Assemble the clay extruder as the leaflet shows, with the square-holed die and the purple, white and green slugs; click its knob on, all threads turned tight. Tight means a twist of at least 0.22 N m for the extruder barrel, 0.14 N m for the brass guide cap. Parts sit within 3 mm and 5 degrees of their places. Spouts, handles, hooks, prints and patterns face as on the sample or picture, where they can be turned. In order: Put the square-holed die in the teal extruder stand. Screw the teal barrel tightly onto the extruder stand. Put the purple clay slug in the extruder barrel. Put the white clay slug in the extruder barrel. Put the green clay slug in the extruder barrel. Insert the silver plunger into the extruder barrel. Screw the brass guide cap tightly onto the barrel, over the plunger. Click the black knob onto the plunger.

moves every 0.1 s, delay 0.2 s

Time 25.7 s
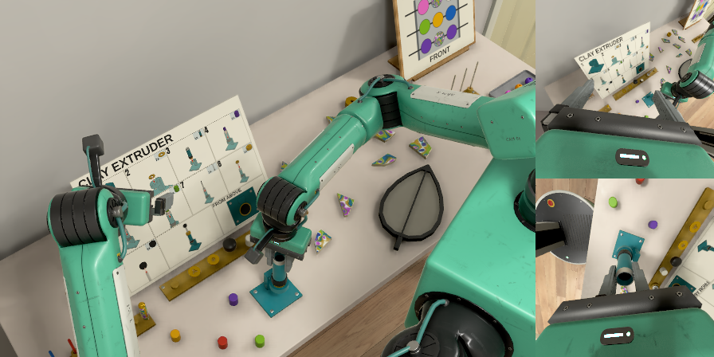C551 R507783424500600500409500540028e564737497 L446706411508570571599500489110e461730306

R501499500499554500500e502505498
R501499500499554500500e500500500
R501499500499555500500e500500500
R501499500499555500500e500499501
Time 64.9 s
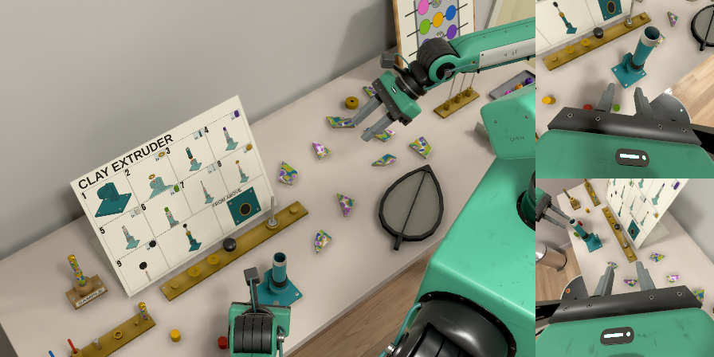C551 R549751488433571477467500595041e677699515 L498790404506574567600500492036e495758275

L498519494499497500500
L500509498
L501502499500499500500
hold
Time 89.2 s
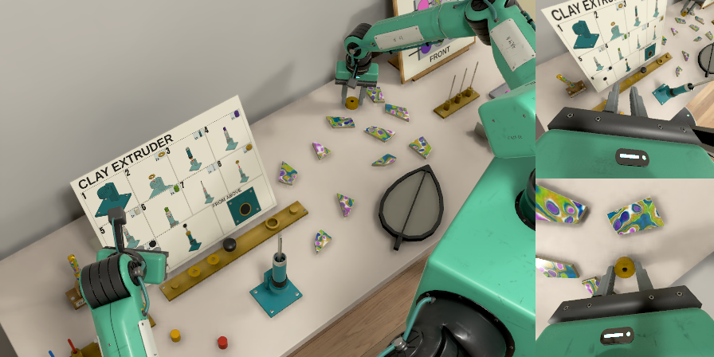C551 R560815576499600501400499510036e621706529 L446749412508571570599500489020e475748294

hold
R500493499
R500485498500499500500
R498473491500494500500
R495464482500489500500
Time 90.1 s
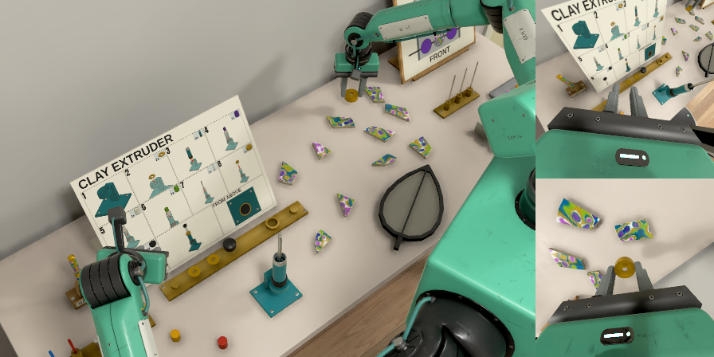C551 R558803571499600501400499498036e628698530 L446749412508571570599500489020e475748294

R482471454499482500500
R483473453500482500500e495488500
R483475453500482500500e491488500
R482475452499482500500e488489500
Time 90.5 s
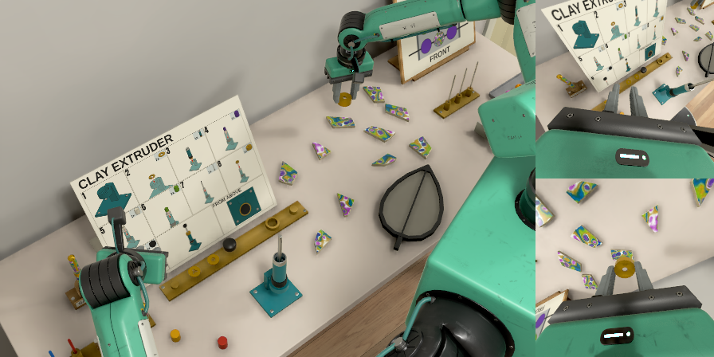C551 R550789553500600501404500471036e632693529 L446749412508571570599500489020e475748294

R482476452499482500500e487490500
R482477451500481500500e482488499
R482477452500482500500
R482477452500482500500
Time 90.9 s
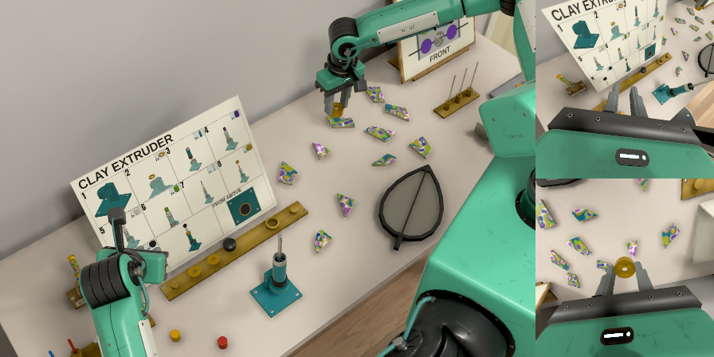C551 R543778533499600500416500446036e629687529 L446749412508571570599500489020e475748294

R481478451499482500500
R482480451499482500500
R482480451500482500500e467487495
R481480451500482500500
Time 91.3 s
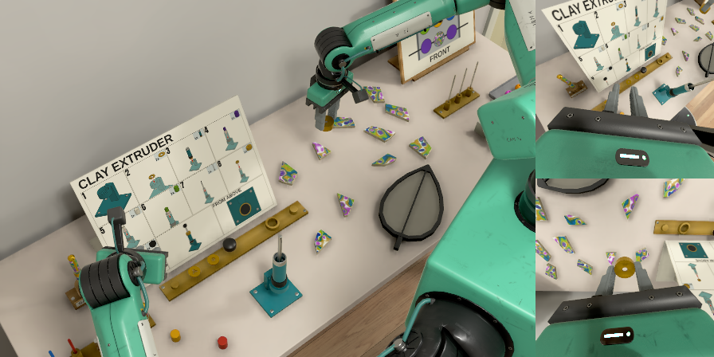C551 R533768509499600500436500423036e620682529 L446749411508571570599500489020e475749294

R482481451500482500500
R482482451500482500500
R482482451500482500500e462488488
R482483450499482500500e460488485
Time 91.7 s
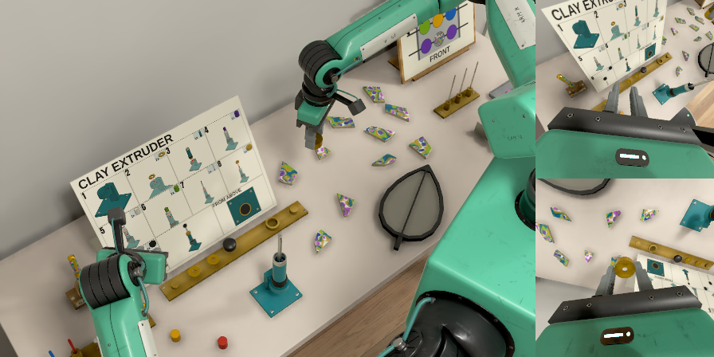C551 R526761491500600500457500410036e606677526 L446749411508571570599500489020e475748294

R481484450499482500500e459491483
R481484450500482500500e458494481
R482486450500482501500e459495479
R482488450499482501500e460493476 L501499500
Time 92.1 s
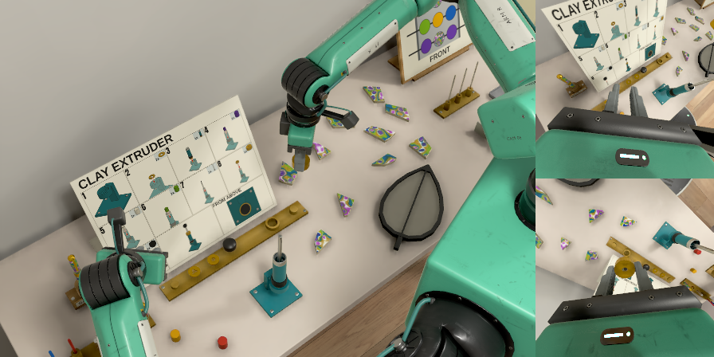C551 R516752466500600500486500401036e589672520 L446749411508571570599500489020e475748294

R482492453500483500500e461498476
R485496458500485500500e464501476
R490500469500489500500
R495502482499493501500
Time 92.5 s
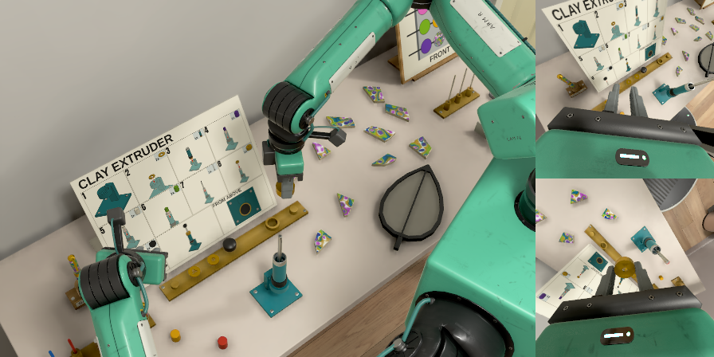C551 R508748445500600500514500401036e571669509 L446749411508571570599500489020e475748294

R499502493499497501500
R501500499
hold
R501499500
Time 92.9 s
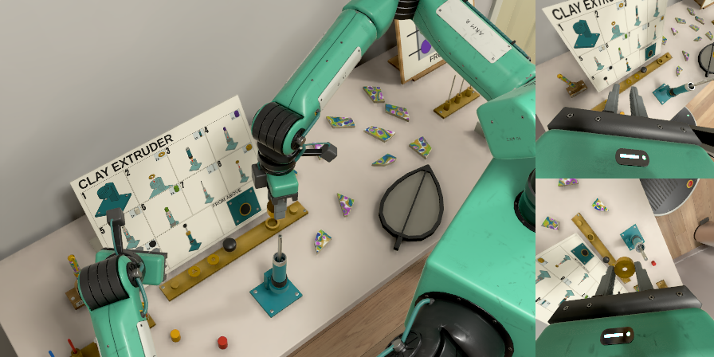C551 R505749435500600499525500403036e564670504 L445749411508571570599500489020e475748294

hold
hold
hold
hold
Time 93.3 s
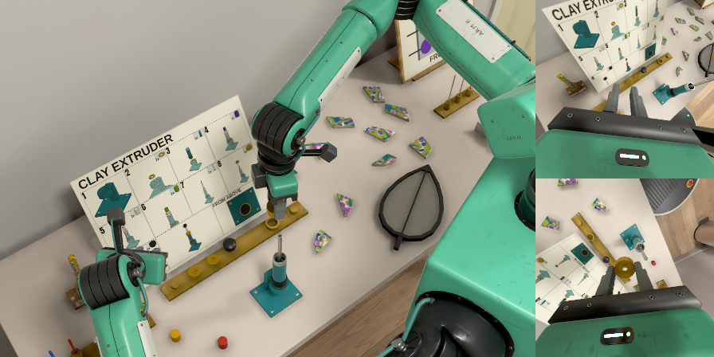C551 R504749435500600499525500403036e564670504 L445749411508571570599500489020e475748294

hold
R502499501
R503499501
hold
R502499501
hold
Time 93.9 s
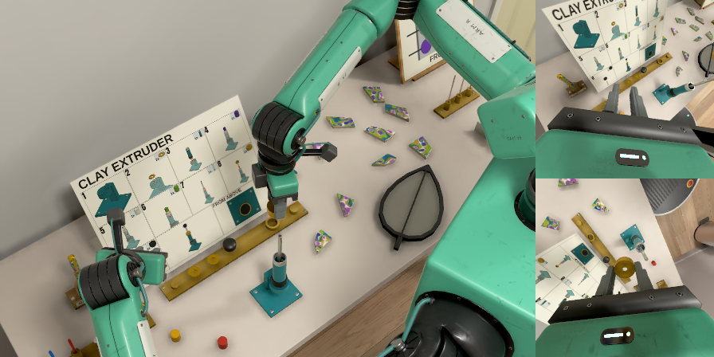C551 R505749435500600499525499403036e564670504 L445749411508571570599500489020e475748294

hold
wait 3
R502499494
R503500487
R504501478501500500500
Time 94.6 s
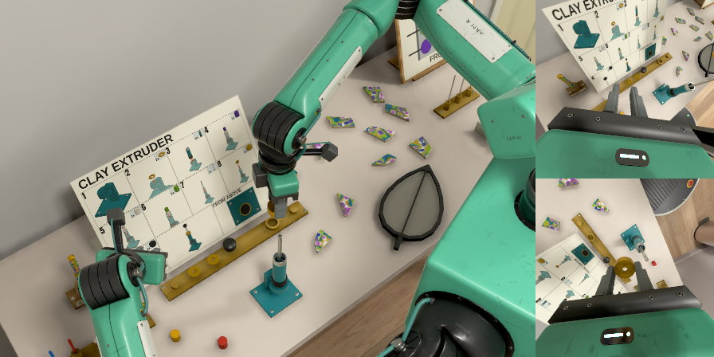C551 R505749436500600499525500403036e564670504 L445749411508571570599500489020e475748294

R505502473
R504506478
R503510488
R503512497
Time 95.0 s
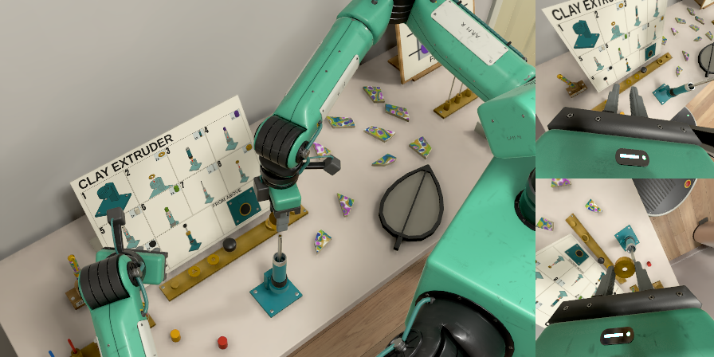C551 R506749427500600500525501403036e559670500 L445749411508571570599500489020e475748294

R502512500
R502511500e497505498
R501508500500500500500
R501504500
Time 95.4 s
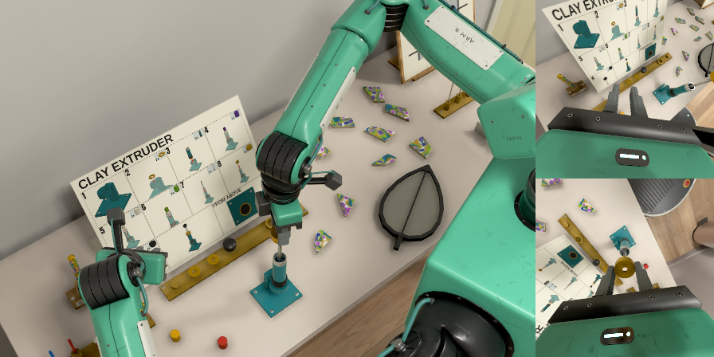C551 R506754424500600500525500403036e556673498 L445749411508571570599500489020e475748294

hold
hold
hold
R502505500
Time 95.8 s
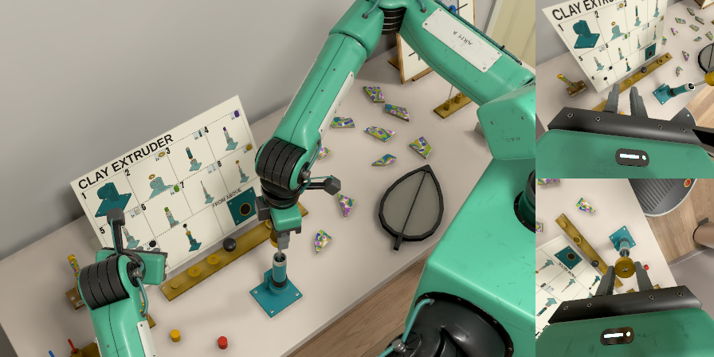C551 R506757424500600500525500403036e556673497 L445749411508571570599500489020e475748294

R502513500
R502522500
R502528500
R502527500
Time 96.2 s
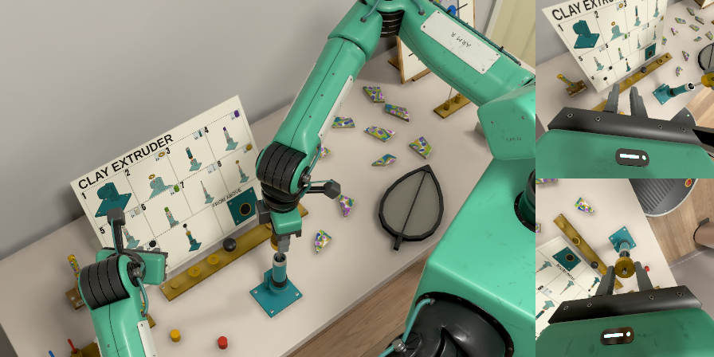C551 R506761424500600500525500403036e555675497 L445749411508571570599500489020e475748294

R502522501
R501515501
R501510500
R501505500
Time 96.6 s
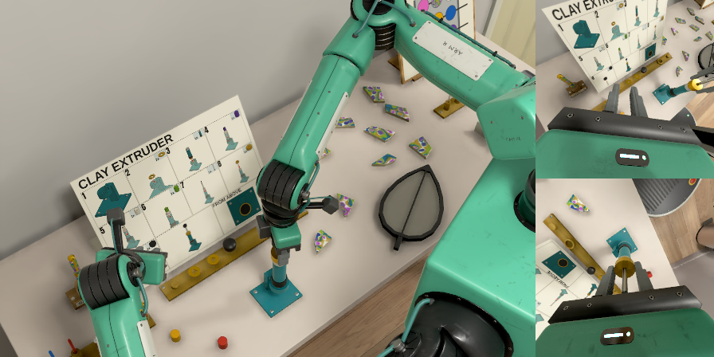C551 R507773424500600500525500403036e553682497 L445749411508571570599500489020e475748294

R502501500
hold
hold
R502499500500506500500
R502500500500514500500e499499499
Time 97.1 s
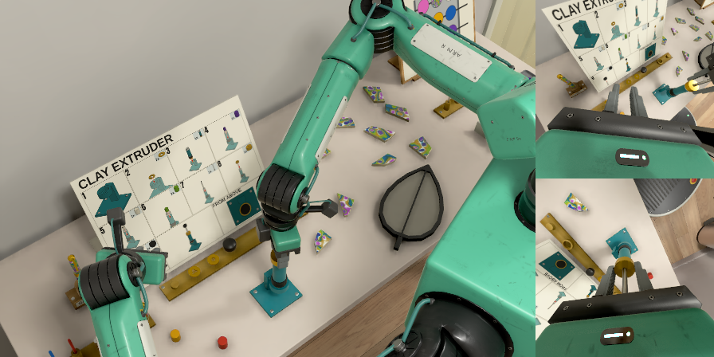C551 R506775424500600500525500403036e553684497 L446749411508571570599500489020e475748294

R502500500500531500500
R502500500499547500500
R502500500499553500500e500500500
R502500500499555500500
